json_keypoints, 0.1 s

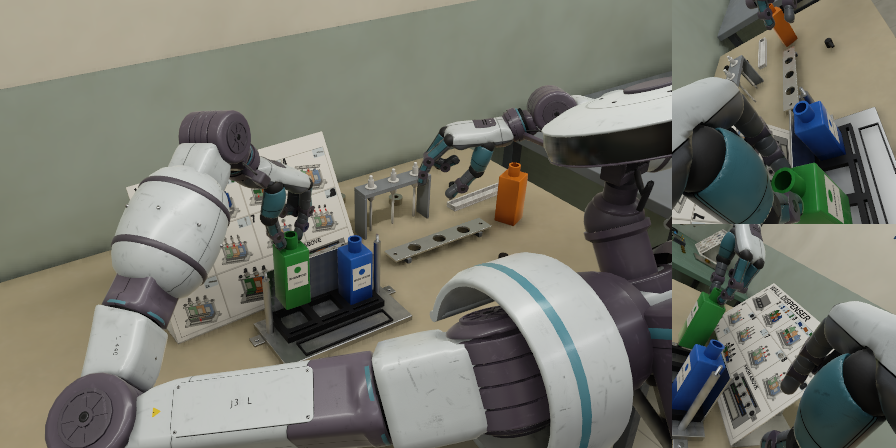R 661 -78 1013, 20 44 -88, 36 80 48, 25, tips 21 26 153, 22 89 155, 8 54 93. L 634 250 1005, 0 0 -100, -36 93 0, 7, tips 22 -39 153, 24 -79 154, 9 -56 79. Base. Camera -361 625 1671, 77 -36 -52, -44 -90 -2
{"right": {"points": [637.1, -129.9, 1118.2, 652.9, -95.7, 1002.0, 669.1, -59.7, 1023.6], "thumb": [21.4, 26.2, 153.2], "index": [22.2, 89.2, 154.9], "middle": [8.5, 54.3, 92.7]}, "left": {"points": [633.7, 250.4, 1125.3, 629.3, 263.1, 1005.2, 639.4, 237.6, 1005.3], "thumb": [22.2, -39.4, 152.9], "index": [23.6, -79.0, 154.4], "middle": [8.8, -55.5, 78.7]}, "base": [0.0, 0.0, 0.000]}

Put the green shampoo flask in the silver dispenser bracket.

{"right": {"points": [637.1, -129.9, 1118.3, 652.9, -95.8, 1002.1, 669.2, -59.6, 1023.7], "thumb": [21.3, 25.6, 153.2], "index": [22.7, 89.2, 154.9], "middle": [8.8, 54.2, 92.1]}, "left": {"points": [634.4, 251.1, 1103.3, 631.4, 260.3, 983.2, 638.7, 241.7, 983.3], "thumb": [24.2, -52.4, 149.0], "index": [25.4, -66.5, 150.7], "middle": [8.8, -54.7, 79.4]}, "base": [0.0, 0.2, 0.000]}
